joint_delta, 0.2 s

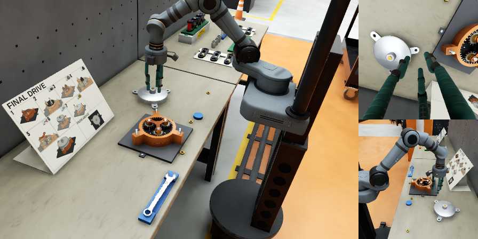R joints 21 -44 37 92 -16 60 -59, 579 102 128, 0 1 -100, -91 42 1, 48. Torso joints 773. Base. Camera 63 1203 818, 26 -77 -58, -92 -37 8

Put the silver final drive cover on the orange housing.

R518548533463498505497500 B500500500
